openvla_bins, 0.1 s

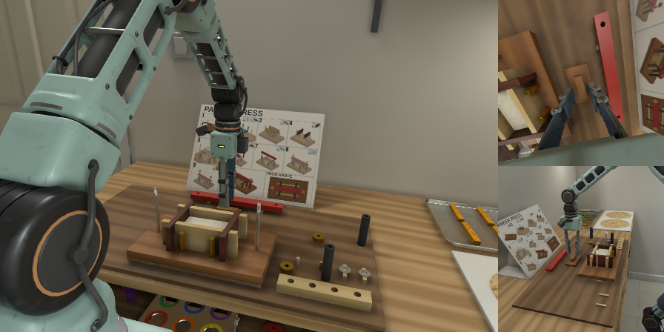R -59 80 868, -3 94 35, 27 -33 91, 34. Base. Camera 466, 3 -94 -35

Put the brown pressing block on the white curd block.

128 134 130 128 129 129 63 128 128 128
